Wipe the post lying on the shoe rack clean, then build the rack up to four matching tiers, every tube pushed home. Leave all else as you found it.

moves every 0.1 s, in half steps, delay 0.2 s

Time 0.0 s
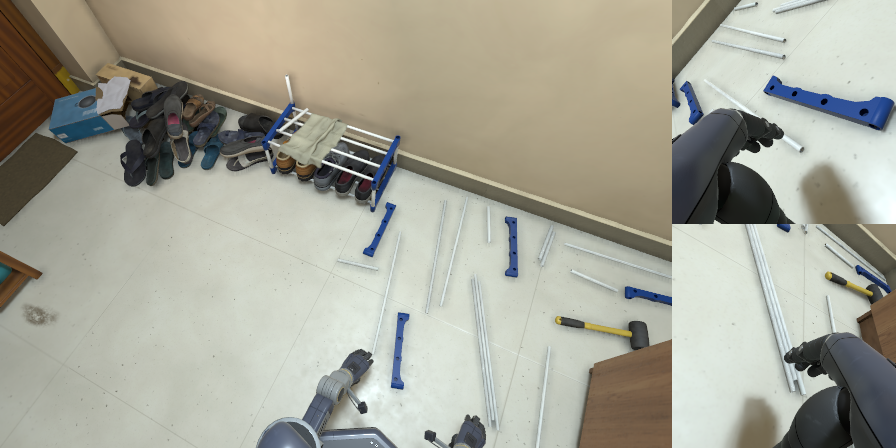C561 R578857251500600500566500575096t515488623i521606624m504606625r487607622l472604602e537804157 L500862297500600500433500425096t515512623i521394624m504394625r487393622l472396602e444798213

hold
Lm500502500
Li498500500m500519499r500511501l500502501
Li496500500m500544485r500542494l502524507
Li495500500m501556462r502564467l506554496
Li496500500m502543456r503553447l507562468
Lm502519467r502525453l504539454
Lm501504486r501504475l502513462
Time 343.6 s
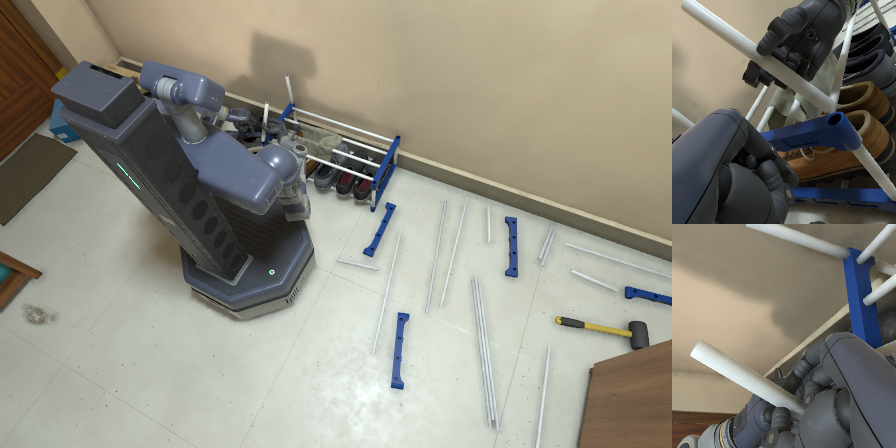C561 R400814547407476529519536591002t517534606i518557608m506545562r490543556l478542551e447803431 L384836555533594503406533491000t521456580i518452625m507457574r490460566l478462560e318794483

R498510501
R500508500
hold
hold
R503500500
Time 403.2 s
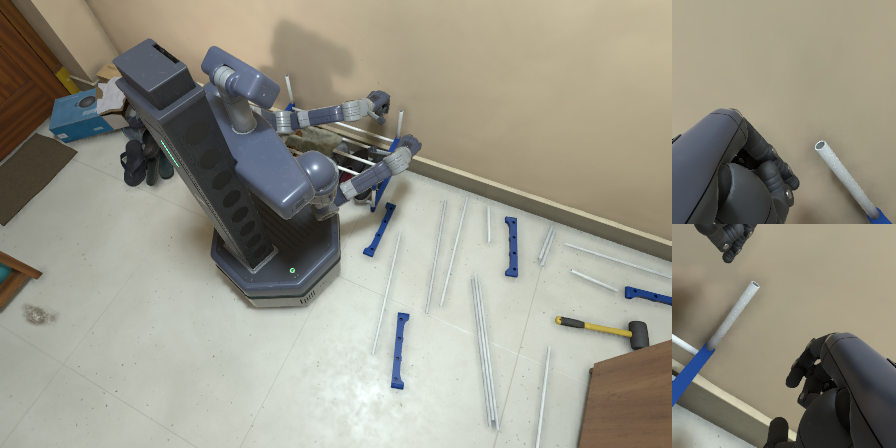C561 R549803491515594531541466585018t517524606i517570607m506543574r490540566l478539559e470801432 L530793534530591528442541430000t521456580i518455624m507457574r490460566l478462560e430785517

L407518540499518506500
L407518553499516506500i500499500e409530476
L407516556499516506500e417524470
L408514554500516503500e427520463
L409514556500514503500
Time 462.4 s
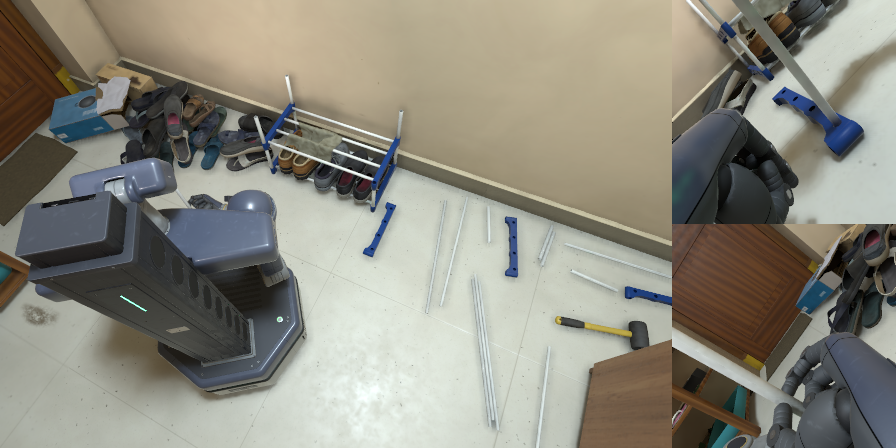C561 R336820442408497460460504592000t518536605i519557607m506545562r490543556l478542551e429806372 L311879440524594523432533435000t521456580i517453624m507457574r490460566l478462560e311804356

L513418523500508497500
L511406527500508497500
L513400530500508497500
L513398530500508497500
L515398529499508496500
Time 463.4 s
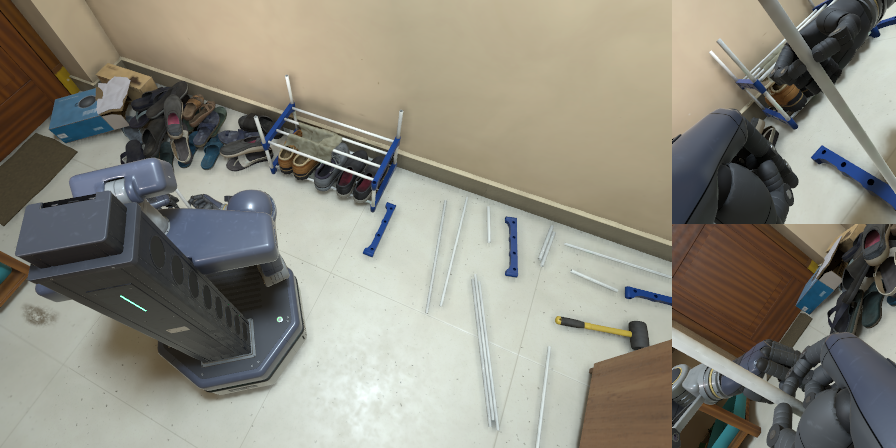C561 R336820442408497460460504592000t518536605i519557607m506545562r490543556l478542551e429806372 L317833454531593519426536444000t521456580i517453624m507457574r490460566l478462560e299800359

L516398515502508496500e457472533
L517398502502508496500e464474525
L516398488500508497500e470476520
L516398478500506497500e472476516
L517400472499508496500e469474516
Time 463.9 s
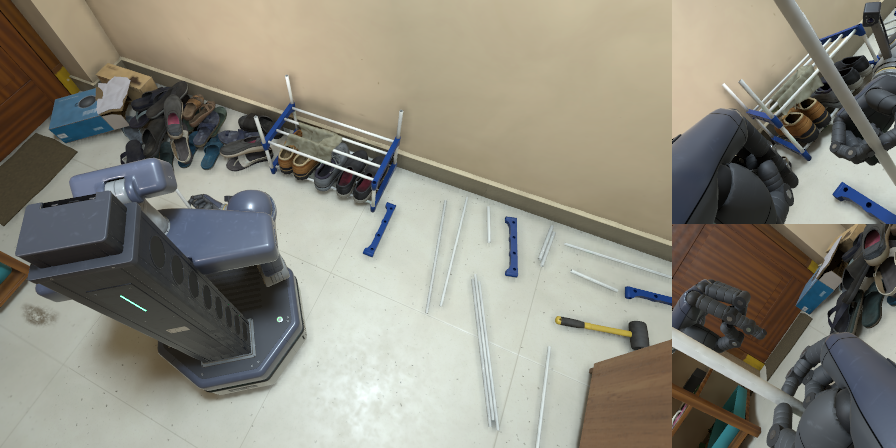C561 R336820442408497460460504592000t518536605i519557607m506545562r490543556l478542551e429806372 L321805458535592517423539450000t521456580i517453624m507457574r490460566l478462560e287793368

L518400471499508496500e469470519
L518400471499508496500e467466523
L518398471500508497500e468462527
L518398471500508497500e467456530
L519400473499508496500e469452531
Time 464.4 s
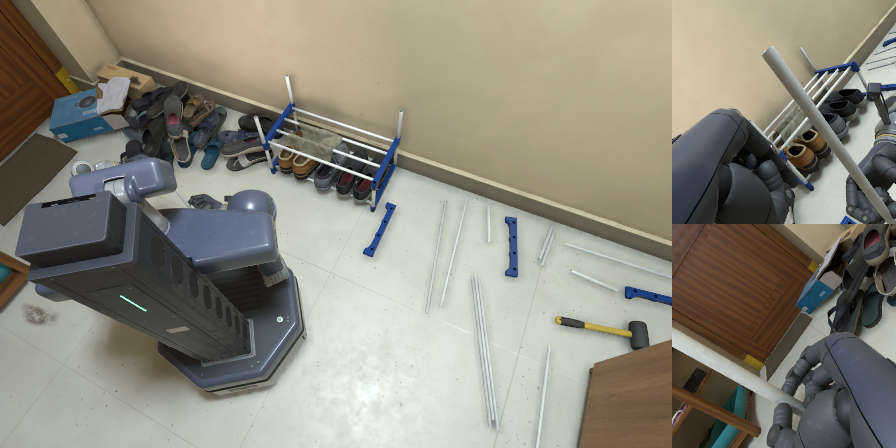C561 R336820442408497460460504592000t518536605i519557607m506545562r490543556l478542551e429806372 L326777451539591514420541455000t521456580i517453624m507457574r490460566l478462560e278785373

L519402473499508496500e471450535
L521410474500508497500e477452533
L521426479500508497500e483458528
L524458489
L526490498500502497500
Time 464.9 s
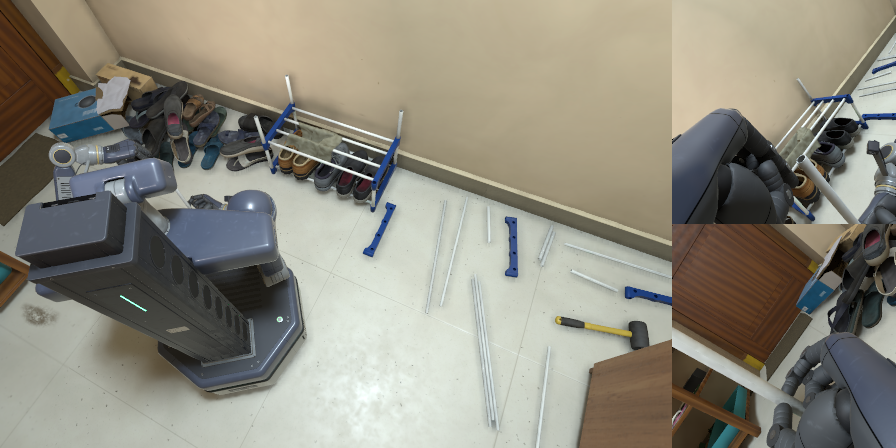C561 R336820442408497460460504592000t518536605i519557607m506545562r490543556l478542551e429806372 L331750444542590511418543461000t521456580i517453624m507457574r490460566l478462560e270771382

L521510501500502497500
L515516504
L510510503
hold
hold
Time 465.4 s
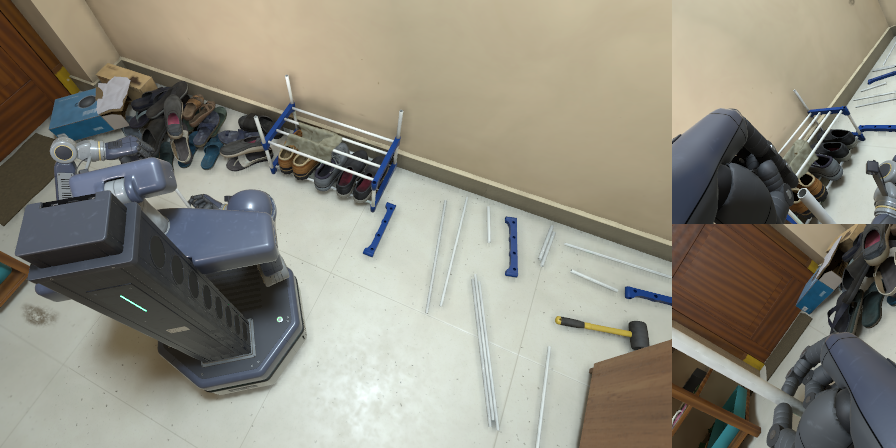C561 R336820442408497460460504592000t518536605i519557607m506545562r490543556l478542551e429806372 L337747443544589510418544463000t521456580i517453624m507457574r490460566l478462560e270770385

hold
L501510504
L502520509
L502520506
Rt503512495i503486491 L501516502
Rt501504498i501495497 L500510500
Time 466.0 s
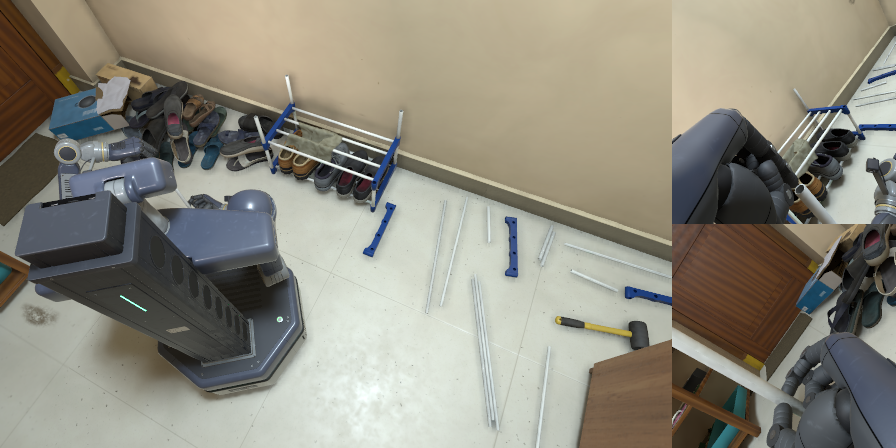C561 R336820442408497460460504592000t518536605i519557607m506545562r490543556l478542551e429806372 L337750444544589510418544464000t521456580i517453624m507457574r490460566l478462560e271771385

Rt500499500i500501500 Li499497501
Rt500498500i500502500 L500508497i499497501
R502500499t500497501i500503500 L500510497
R508500501t500496501i500503500 L500512497
R516500505t499491501i499511500m500499505r500498504l500498504 L500514497
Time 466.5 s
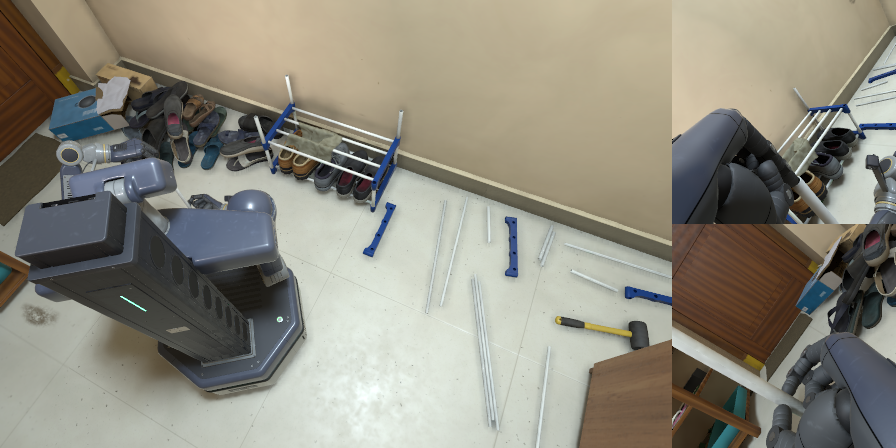C561 R336820442408497460460504592002t518535605i519559607m506545562r490543556l478542551e428806372 L337751444545589510418545464000t521456580i517450625m507457574r490460566l478462560e272773384

R531500514t499491501i498511500m500498507r500499504l500499503 L500516497i500503499
R543500520502500499500i498507500m500499508r500498507l501498506 L500518497
R548498527505500496500t500497500m500500506l500500503 L502520499i501506498
R547496532507500492500m500500505r500500504l500500503 L502522499i501508498
R541490541509502486500r500500502l500500502e450498507 L503524500i502510497
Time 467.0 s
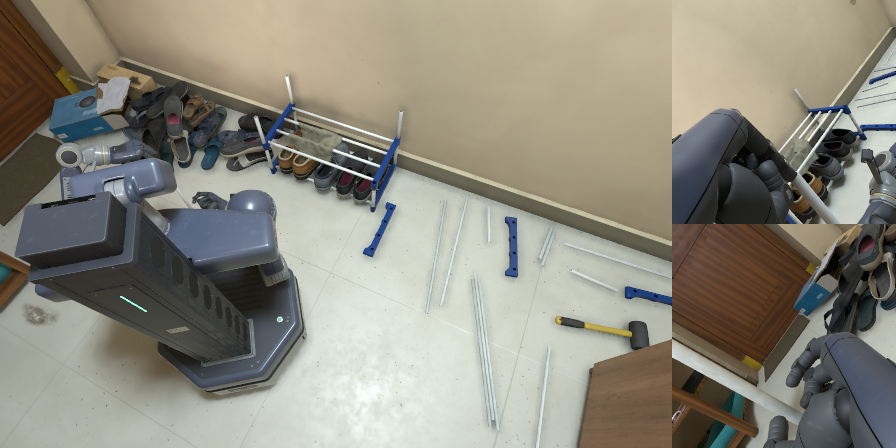C561 R342820445408498460460504592018t517524607i517571607m506543569r490541560l478541554e429806372 L337752443545588511419546464000t521456580i516444627m507457574r490460566l478462560e272774382

R536484551516502478500i500500501r500500502e441496515 L503526500i502512497
R534482555521502474500e443494528 L503528500
R532482559521504471500r500500502l500500501e449492536 L503530500i502514496
R529480558523506470500e455488539 L503532500i502515495
R530480560523506470500e461488542 L503534500i502516495
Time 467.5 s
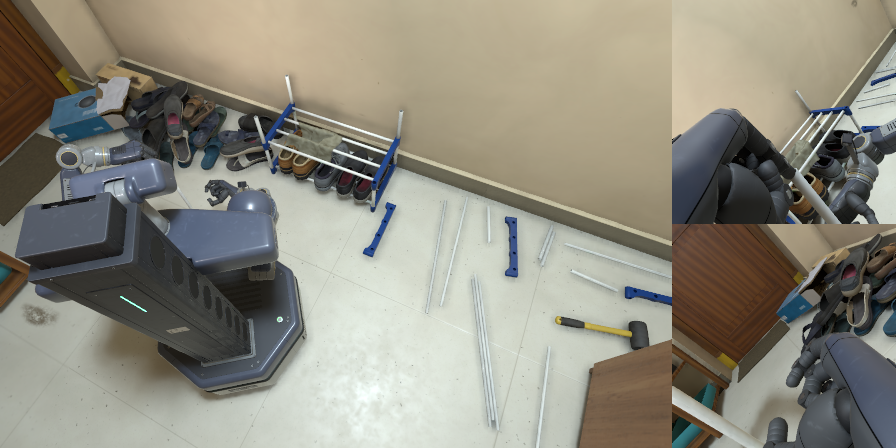C561 R353818457409517463462499592018t517524607i517570608m506543574r490541565l478540558e417805376 L336752443546588511419547464000t521456580i516442627m507457574r490460566l478462560e273775382

R530480560521504469500l501499501 Li503517494
R529482558521504469500 Li503520493
R529482558523504470500 Li504522493
R531482557523504470500 Li504522492
R535482546523506470500 Li504522492
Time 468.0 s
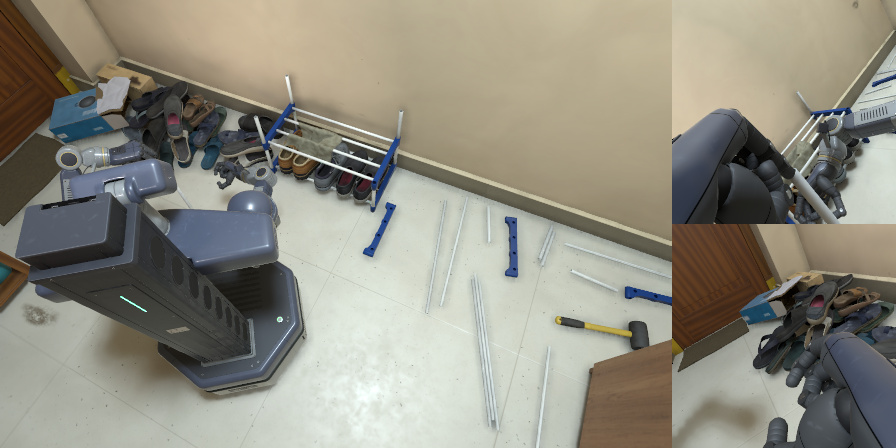C561 R362814474417549473464490593018t517523607i517570608m506543574r490541566l479539559e407801388 L336752443547587512420548464000t521456580i515442627m507457574r490460566l478462560e273776381

R541482534523506470500 Li502522491
R549482521521504471500
R556484511521504471500 Li500524490
R558486504521506469500 Li501521492
R557484502521504469500
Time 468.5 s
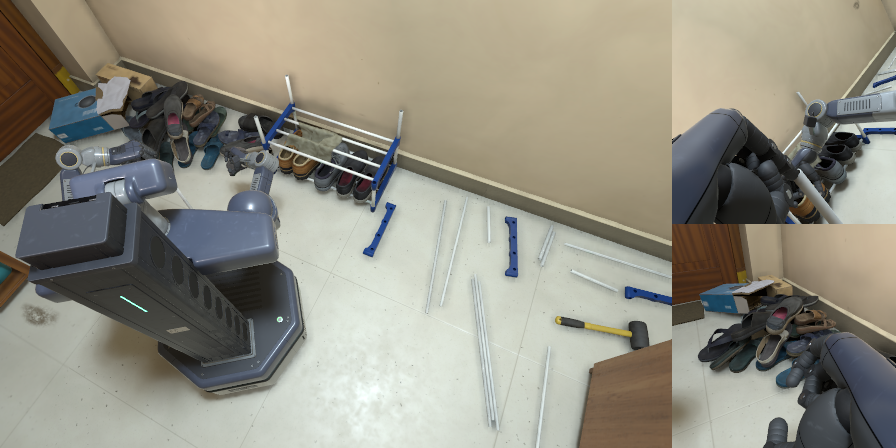C561 R373810486434574490464480591018t517523607i517570608m506543574r490541566l479539560e405799396 L336752443547587512420548464000t521456580i519445627m507457574r490460566l478462560e273776381

R558484504523504470500e508504494 Li502521491
R560486503521504471500 Li502520492
R560486503521504471500 Li503520491
R558486504521504471500
R554488502521504471500 Li504517492
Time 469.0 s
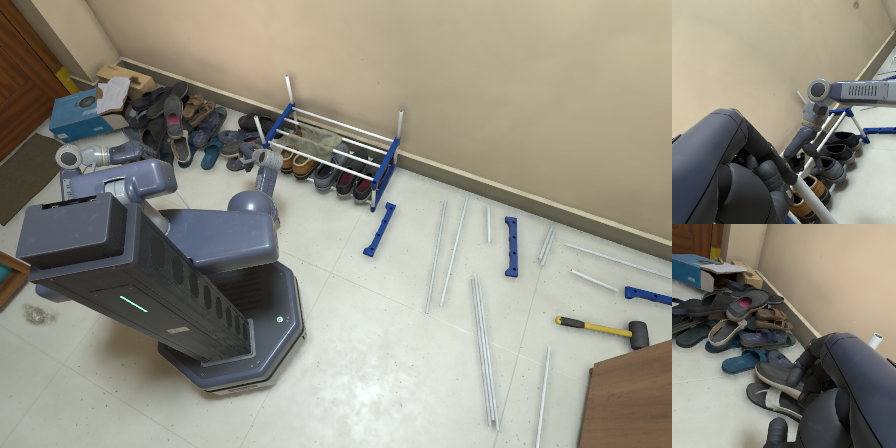C561 R391806487458590510461472588018t517523607i517570608m506543574r490541566l479539560e409801394 L336752443547587512420548464000t521456580i517449625m507457574r490460566l478462560e273776382

R550488503519504473500 Li504518492
R540492503514504479500 Li505520491
R524494502509502488500
R513498500504500495500 L503534500
hold
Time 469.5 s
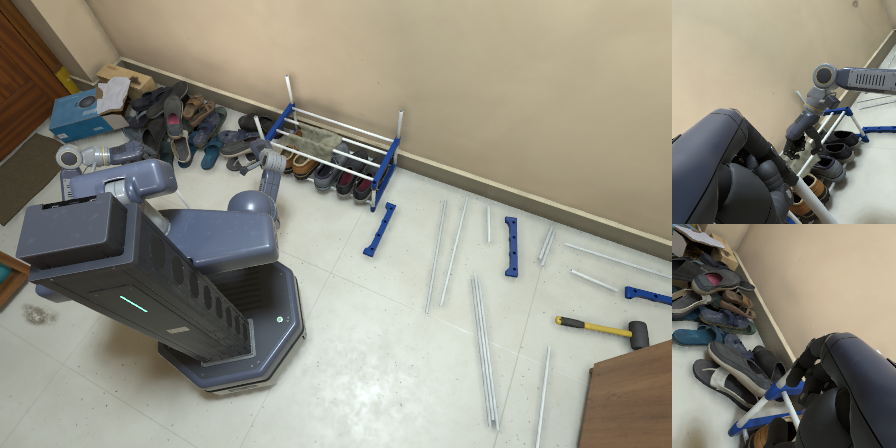C561 R406803489481594528456466583018t517523607i517570608m506543574r490541566l479539560e414803390 L337752443547588512420547464000t521456580i517451625m507457574r490460566l478462560e273776382

hold
Li505520491
hold
hold
R498502501
Li504517492
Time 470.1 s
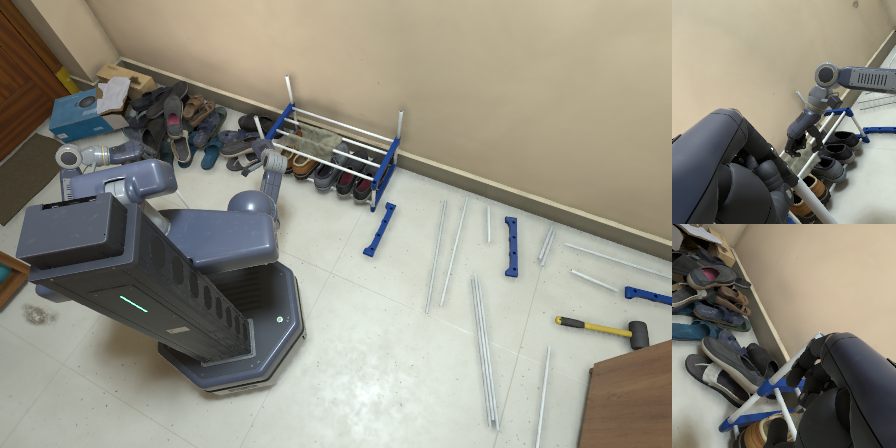C561 R408802489484594530456466583018t517523607i517570608m506543574r490541566l479539560e414803390 L337752443547588512420548464000t521456580i517452624m507457574r490460566l478462560e273775382

R498502501
R498502501
Li504518492
hold
L503532500
L506518501e495492504
L507508502i504516492
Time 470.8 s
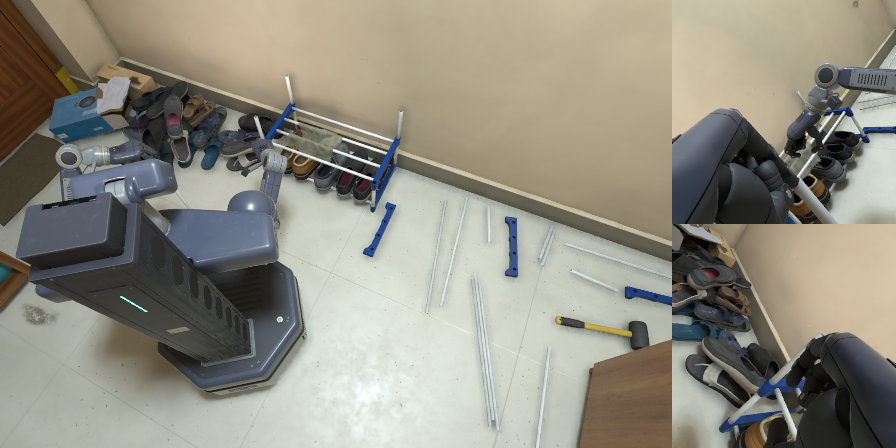C561 R407803489484594530456466583018t517523607i517570608m506543574r490541566l479539560e414803390 L337752443547588512420547464000t521456580i517454624m507457574r490460566l478462560e273775382

L506506501i504515492
L503506500
Li503508495
L500510500i502506497
L499514498i501504498
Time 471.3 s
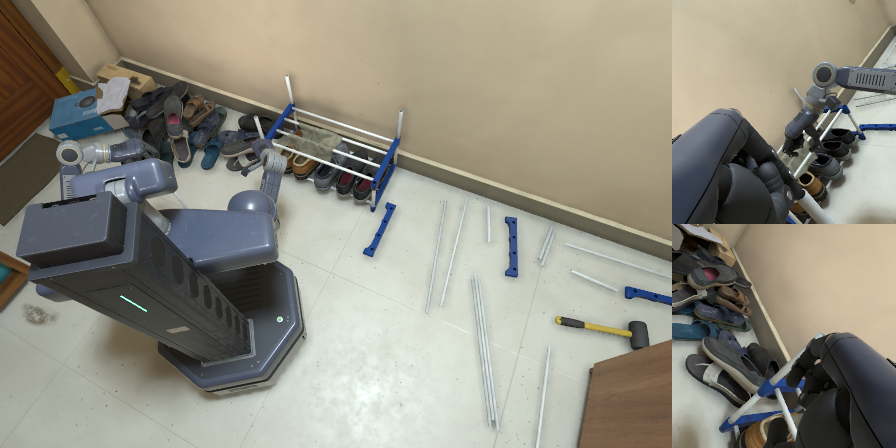C561 R407803489484594530456466583018t517523607i517570608m506543574r490541566l479539560e414803390 L337751444544589510418545464000t521457581i520465619m507457574r490460566l478462560e271772384

L500518497i501502499
L500520497i501504498
L499524498i501504498
L499526498i500503499
L499528498i500502499
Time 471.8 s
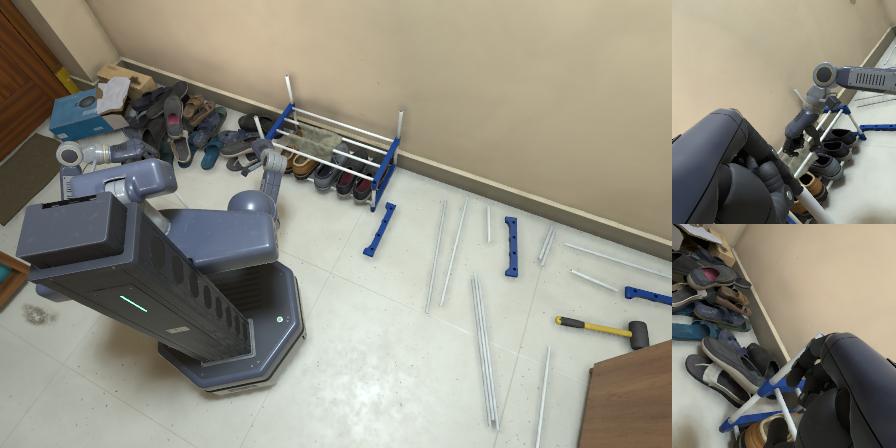C561 R407803489484594530456466583018t517523607i517570608m506543574r490541566l479539560e414803390 L337751443545589510419545464000t521457581i519460622m507457574r490460566l478462560e272773383

L499530498i500504498
L502532499i500505498
L502534499i500505498
L502534499i500505498
Li500505498
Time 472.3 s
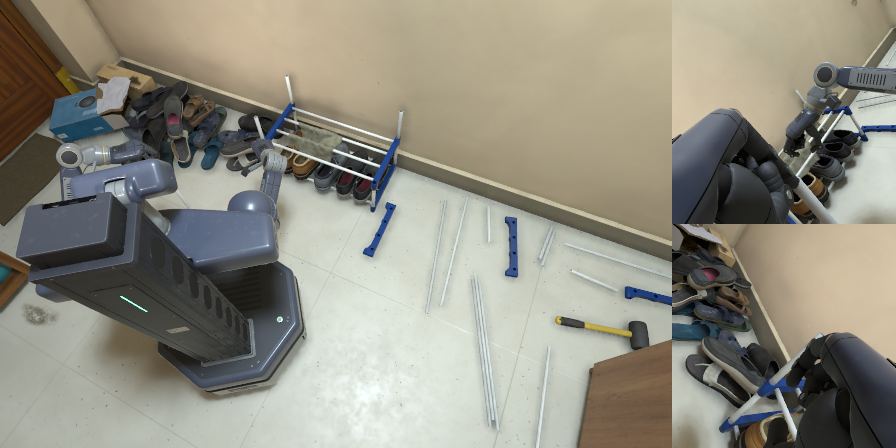C561 R407803489484594530456466583018t517523607i517570608m506543574r490541566l479539560e414803390 L337752443546588511419547464000t521457580i517453624m507457574r490460566l478462560e272774382

L503534500
hold
hold
L503516500
L501498502
L501494502i500504498
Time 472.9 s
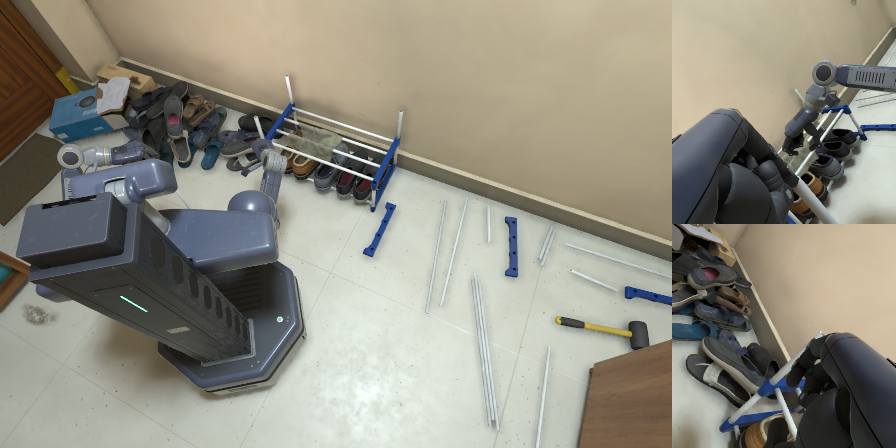C561 R407803489484594530456466583018t517523607i517570608m506543574r490541566l479539560e414803390 L337753443546588511419546464000t521456580i517452624m507457574r490460566l478462560e273775382

L502492499i499501500
L502492499i499498501
L502496499i499496502
L500504497
L500510497
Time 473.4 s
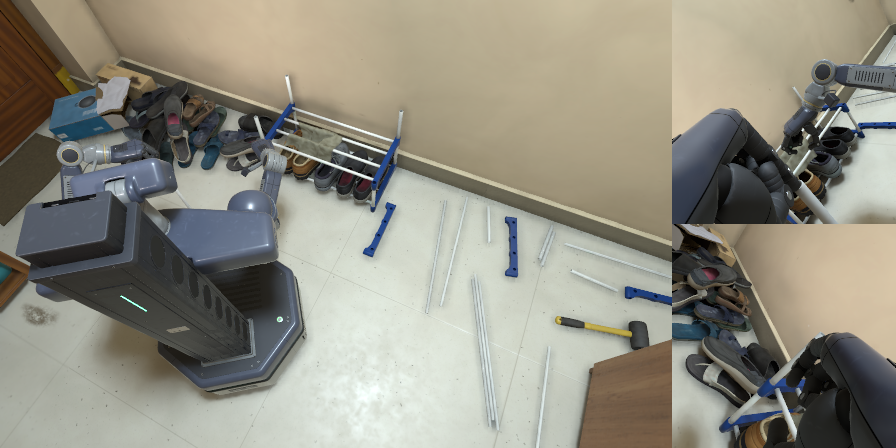C561 R407803489484594530456466583018t517523607i517570608m506543574r490541566l479539560e414803390 L337752444544589510418544463000t521457581i518456623m507457574r490460566l478462560e272773384

L499510498
L499508498
L499510496i500498501
L500512497i500498501
L500516500
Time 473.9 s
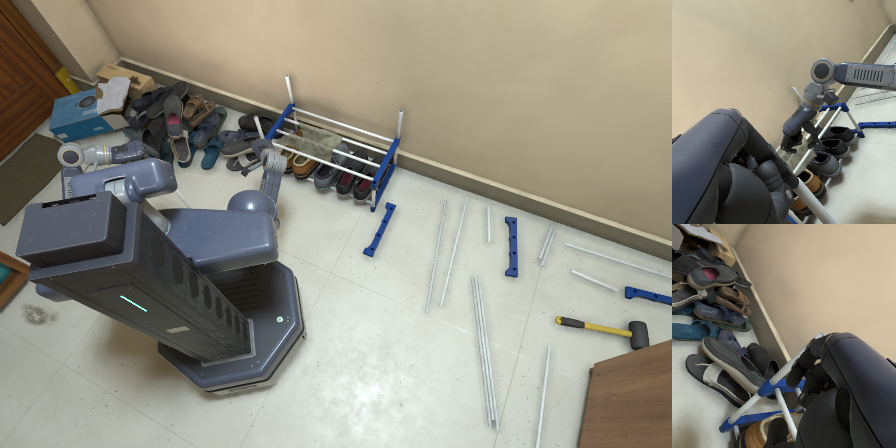C561 R407803489484594530456466583018t517523607i517570608m506543574r490541566l479539560e414803390 L337753444544589510418545464000t521456580i517453624m507457574r490460566l478462560e272774383

L500518500
L502520499
L503522500i500503499
Li500505499
hold
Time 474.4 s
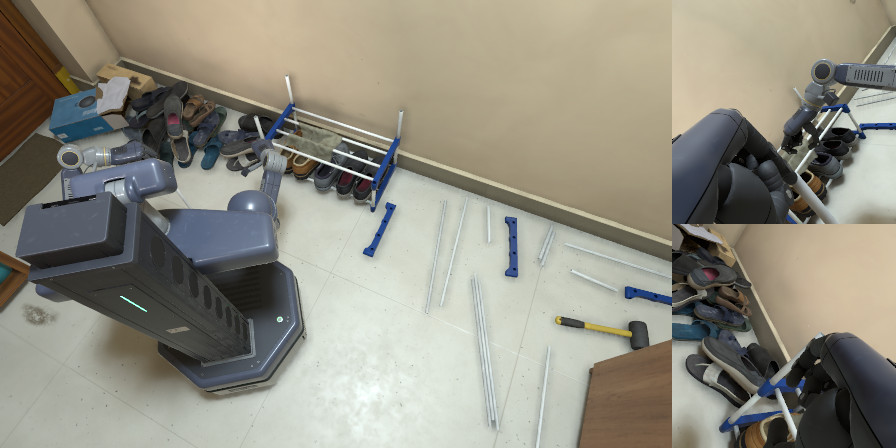C561 R407803489484594530456466583018t517523607i517570608m506543574r490541566l479539560e414803390 L336753443545589511419546464000t521456580i517448626m507457574r490460566l478462560e273776382

Li501507498
Li502510497
L503526500i502513496
L503528500i502514496
L499530498i502515495
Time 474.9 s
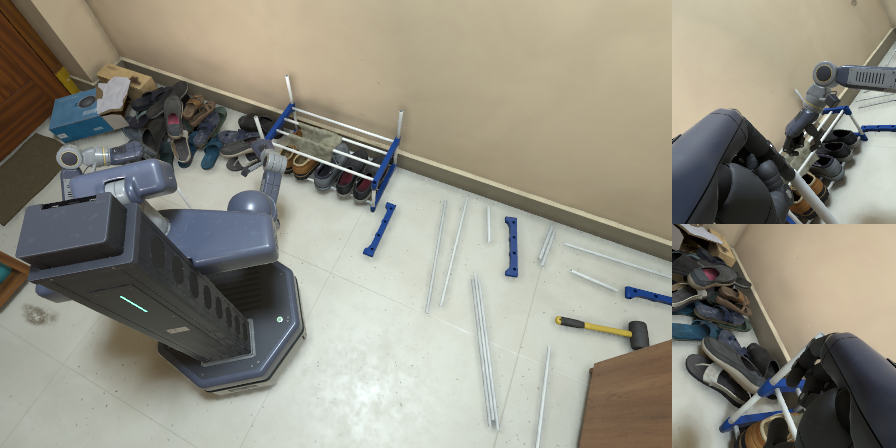C561 R407803489484594530456466583018t517523607i517570608m506543574r490541566l479539560e414803390 L336752443546588511419547464000t521456580i516443627m507457574r490460566l478462560e273776382

L499532498i503516495
L502538499i502513496
L503544500i502512496e503510488
L503548500i502514495e505512486
L503550500
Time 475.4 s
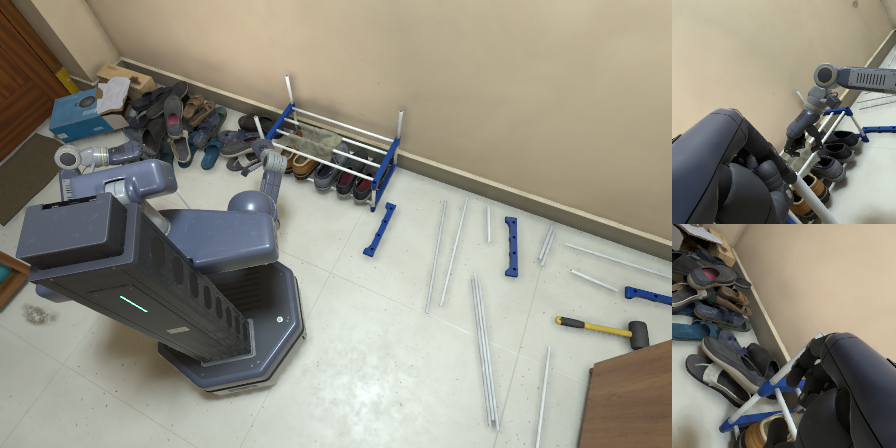C561 R407803489484594530456466583018t517523607i517570608m506543574r490541566l479539560e414803390 L336752443547588512420548464000t521456580i517447626m507457574r490460566l478462560e273776381

Li503519493
Li504524492
Li505527490
Li505530489
hold
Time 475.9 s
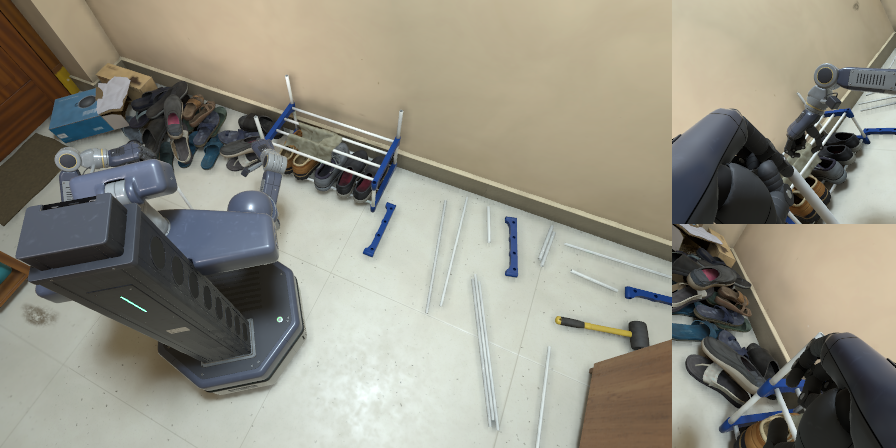C561 R407803489484594530456466583018t517523607i517570608m506543574r490541566l479539560e414803390 L336753442548587512420549464000t521456580i515439628m507457574r490460566l478462560e273777380

L502530503i505530488
L498510501i505531487
L500504500i505528487
L501506502
L501508502i504513491
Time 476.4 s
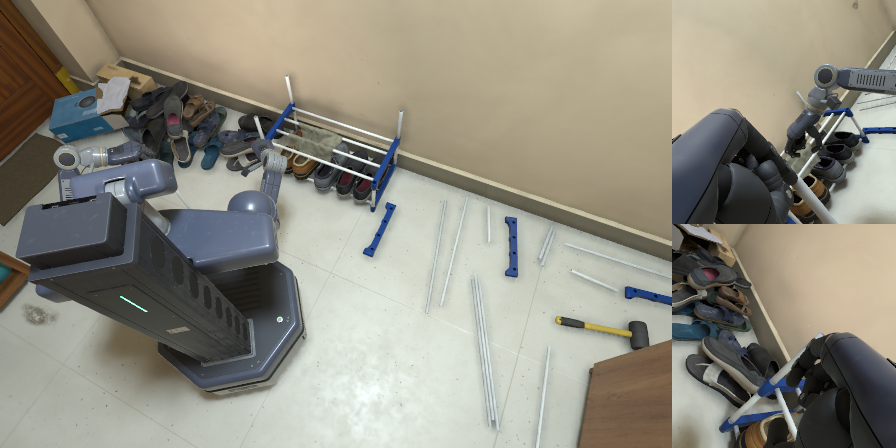C561 R407803489484594530456466583018t517523607i517570608m506543574r490541566l479539560e414803390 L335751443547588511420547464000t521456580i517453624m507457574r490460566l478462560e272775381

hold
L502512499i502506496
L500516497i501504499
L500520497i500499502
L499524498
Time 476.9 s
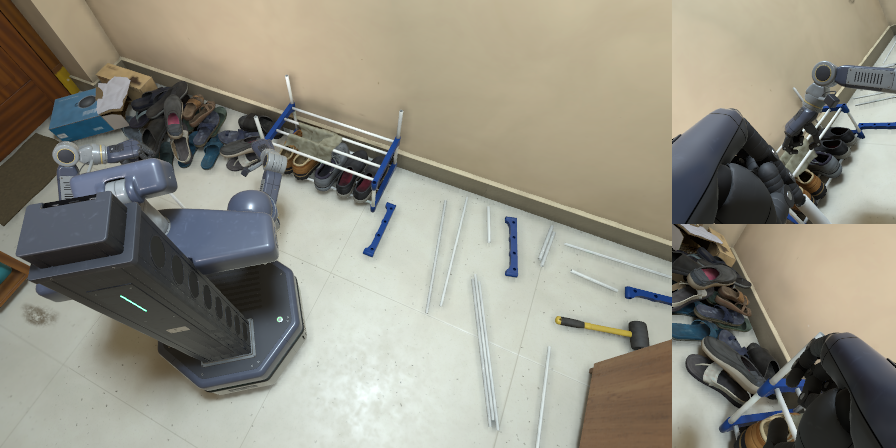C561 R407803489484594530456466583018t517523607i517570608m506543574r490541566l479539560e414803390 L335751443544589510418545464000t521457581i521470615m507457574r490460566l478462560e271773383

L500526500i501503498
L500528500i501503498
L500530500i501503498
L500534500i500503499
L502534499i498504498
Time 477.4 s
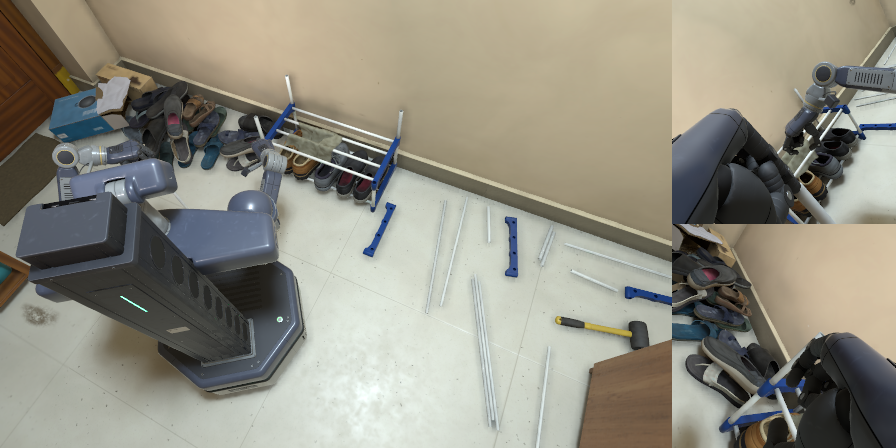C561 R407803489484594530456466583018t517523607i517570608m506543574r490541566l479539560e414803390 L335751442545589511419546464000t521457581i518458622m507457574r490460566l478462560e271774382

L502536499
hold
Li501511496
hold
Li502511496
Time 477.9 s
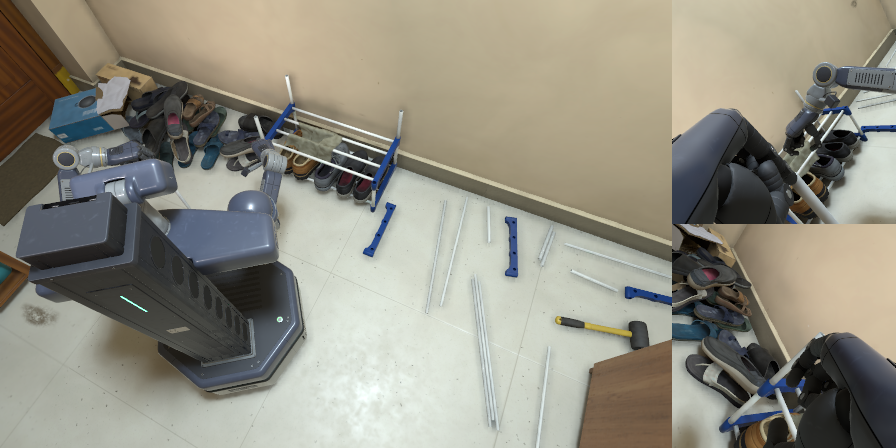C561 R407803489484594530456466583018t517523607i517570608m506543574r490541566l479539560e414803390 L335752442546588511419547464000t521456580i517449625m507457574r490460566l478462560e272775381

Li502512496
L504524502
L511514504i502513495
L511508504
L507504502
L504506502
Li501508497
L500510500
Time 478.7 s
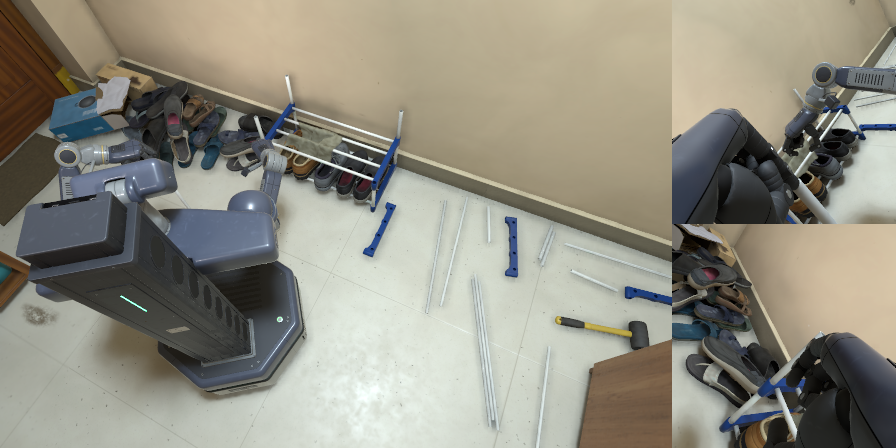C561 R407803489484594530456466583018t517523607i517570608m506543574r490541566l479539560e414803390 L336751443545589510419545464000t521456580i518456623m507457574r490460566l478462560e272774383

L499516498i501504498
L498518497i501506498
L499520496i501505498
L500524497i500505498
L499526498i500504498
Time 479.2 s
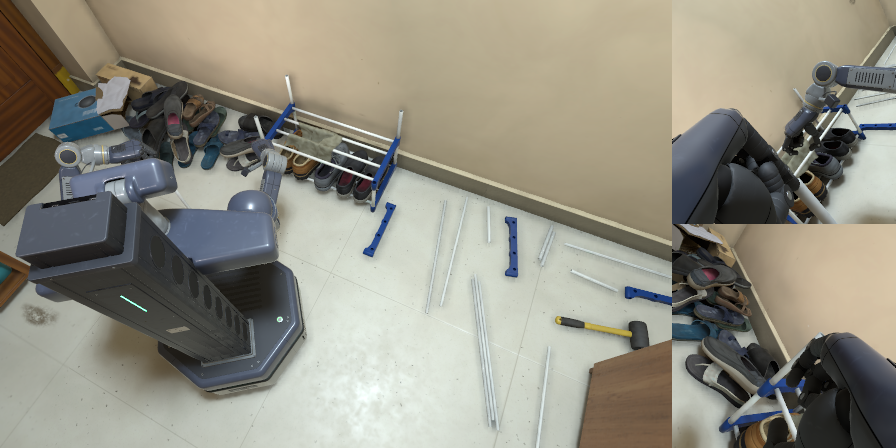C561 R407803489484594530456466583018t517523607i517570608m506543574r490541566l479539560e414803390 L336751443545589510419545464000t521457581i518456623m507457574r490460566l478462560e272774383

L499528498i500504498e502508489
L502530499i500504499
L503534500
L502536499
L502532499
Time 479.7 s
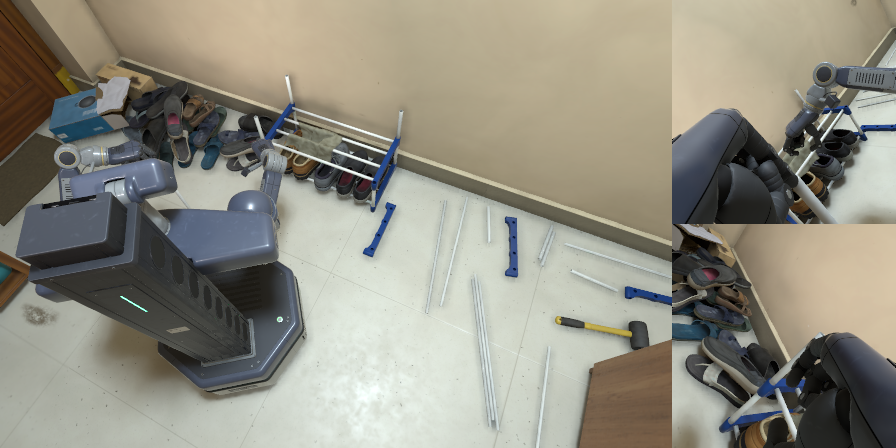C561 R407803489484594530456466583018t517523607i517570608m506543574r490541566l479539560e414803390 L336752443546588511419546464000t521456580i517452625m507457574r490460566l478462560e272774381

hold
Li500507497
Li501507497
hold
L503520500
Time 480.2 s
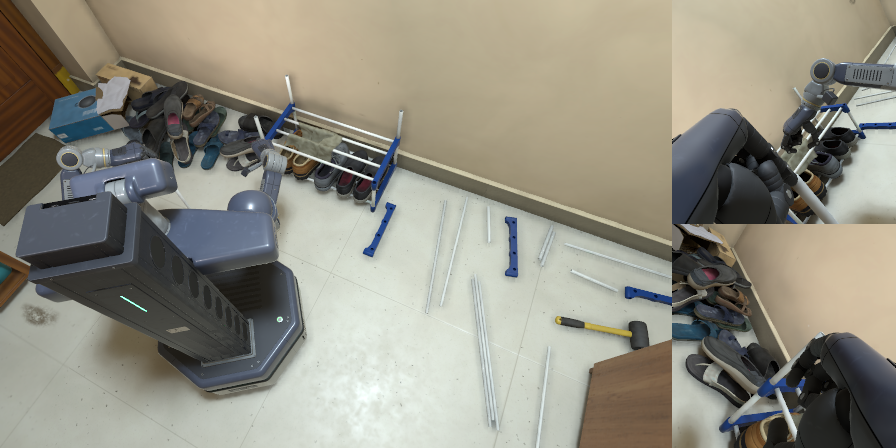C561 R407803489484594530456466583018t517523607i517570608m506543574r490541566l479539560e414803390 L336754443545589511419546464000t521456580i517451625m507457574r490460566l478462560e272776381

L507524502i500505498
L508528504
L507532502
L504532502
L503530500i500504498
